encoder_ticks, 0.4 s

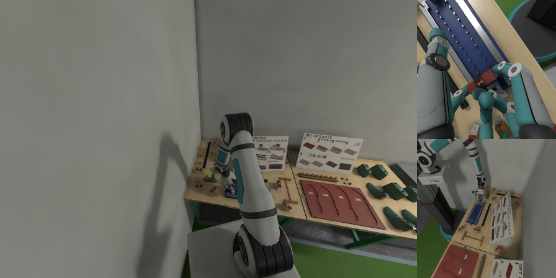R joints 3 54 113 -46 29 -25, 459 -105 864, -15 -34 -93, 37 85 -37, 80, tips 0 -107 138, 34 -14 148, -9 -12 117, 13 -18 91, -33 -13 147. Torso joints 841. Base. Camera 23 168 1792, 70 -16 -69, -23 -97 0
2079,2662,3337,1523,2374,1761,80,0,-107,138,34,-14,148,-9,-12,117,13,-18,91,-33,-13,147,841,0,0,2048

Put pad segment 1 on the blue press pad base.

2080,2664,3337,1519,2371,1764,81,0,-107,139,44,-17,148,-10,-14,113,12,-17,93,-42,-16,147,841,0,0,2048
